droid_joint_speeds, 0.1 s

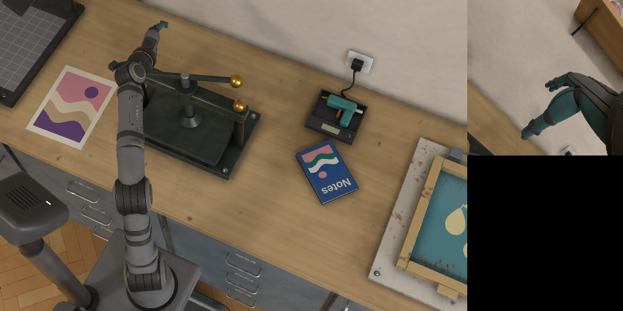R joints -30 21 -1 66 -41 33 45, 625 244 1242, 53 6 -85, 84 9 53, 81, tips 13 -10 103, 18 89 104, 3 90 105. Torso joints 536. Camera -242 -388 2645, 40 18 -90, 42 -91 1

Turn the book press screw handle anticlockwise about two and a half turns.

[-0.41, 0.00, -0.52, 0.56, -0.69, -0.41, 0.96, 0.00, 0.000, 0.000, 0.000, 0.000, 0.000, 0.000, 0.000, 0.000, 0.000, 0.000]
